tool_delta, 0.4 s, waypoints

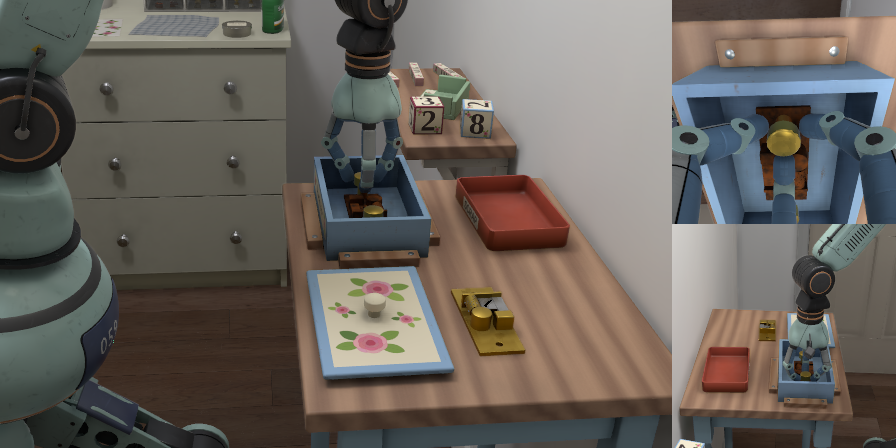R 50 494 1077, 0 100 0, 90 0 -43, 29, tips 0 -22 146, 19 11 146, -20 11 146. Base. Camera 541, 1 47 88, 100 -2 0

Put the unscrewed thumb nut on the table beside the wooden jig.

R500500501500500602503t500499500i502501500m499500500 B500500500
